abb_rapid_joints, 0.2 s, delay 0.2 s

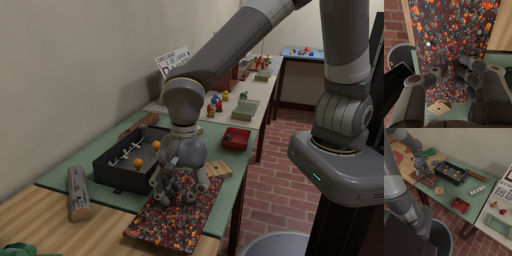R joints -30 21 -25 117 -2 52 15, 521 61 70, 0 -1 -100, 86 -52 1, 20, tips 0 -15 176, 30 34 178, 0 29 178, -30 34 178. Torso joints 624. Base. Camera 618 625 528, -18 -89 -43, -98 19 2
MoveAbsJ [-29.5,20.5,-25.0,117.2,-1.9,51.7,15.1], vmax, fine, tool0;
g_MoveTo 20.4;
Set_thumb [0.0,-15.1,175.8];
Set_index [30.3,33.8,178.4];
Set_middle [0.0,28.6,177.9];
Set_ring [-30.3,33.8,178.3];
Set_torso [624.1];
Set_base [0.0,0.0,0.0];

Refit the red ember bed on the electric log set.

MoveAbsJ [-29.7,20.2,-25.1,117.1,-2.3,52.2,15.2], vmax, fine, tool0;
g_MoveTo 5.6;
Set_thumb [0.0,-8.4,173.2];
Set_index [30.3,34.5,178.3];
Set_middle [0.0,18.6,174.8];
Set_ring [-30.3,33.9,178.2];
